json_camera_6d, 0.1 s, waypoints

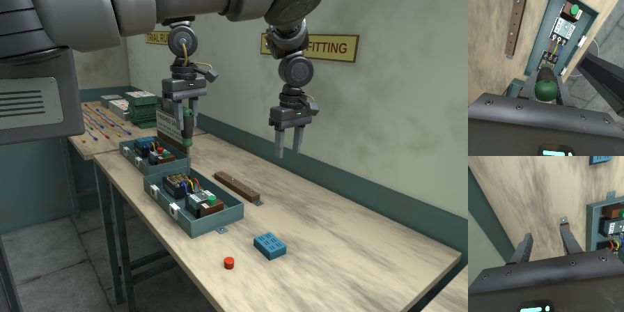R 144 -14 839, -2 93 37, -81 20 -56, 54. L -128 -87 843, -1 93 37, -68 26 -68, 34. Camera 1272, 2 -93 -36
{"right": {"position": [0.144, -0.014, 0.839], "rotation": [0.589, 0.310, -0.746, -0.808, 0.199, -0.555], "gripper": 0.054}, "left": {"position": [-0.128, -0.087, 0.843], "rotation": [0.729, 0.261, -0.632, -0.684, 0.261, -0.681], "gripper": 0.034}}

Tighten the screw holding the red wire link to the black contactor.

{"right": {"position": [0.144, -0.014, 0.840], "rotation": [0.588, 0.312, -0.746, -0.808, 0.202, -0.553], "gripper": 0.054}, "left": {"position": [-0.129, -0.085, 0.844], "rotation": [0.945, 0.130, -0.299, -0.326, 0.344, -0.881], "gripper": 0.000}}
